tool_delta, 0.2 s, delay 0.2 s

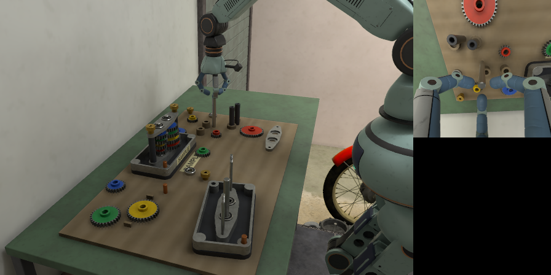R 22 457 1232, 0 100 1, -80 1 -59, 29, tips 0 -23 132, 19 11 132, -19 11 132. Base. Camera 1353, 0 45 89, 100 1 0

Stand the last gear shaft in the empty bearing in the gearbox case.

R500500512500500500501t500500500i500500500m500500500 B500500500
